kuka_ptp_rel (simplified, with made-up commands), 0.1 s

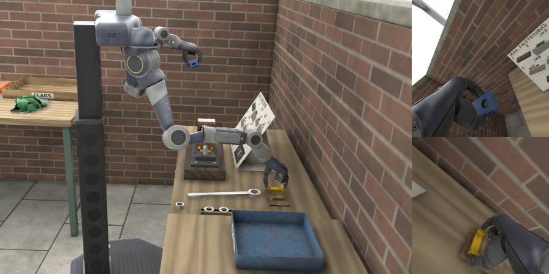R joints 37 32 -43 58 12 -47 15, 606 -321 35, 0 0 -100, 98 -22 0, 40, tips 15 11 124, 15 87 126, 6 45 62, -10 42 56, -22 42 51. L joints 78 38 -31 122 45 -91 -19, 423 439 387, 34 23 -91, -94 4 -34, 38, tips 16 -19 124, 24 -72 126, 6 -72 125, -10 -43 56, -22 -42 51. Torso joints 681. Base. Camera -83 -1739 820, 24 90 -36, 97 -25 5

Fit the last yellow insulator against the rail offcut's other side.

R: PTP_REL {A1 0.17, A2 0.01, A3 0.04, A4 0.80, A5 0.00, A6 -0.76, A7 -0.04}
R: GRIP(24.5)
L: GRIP(23.4)
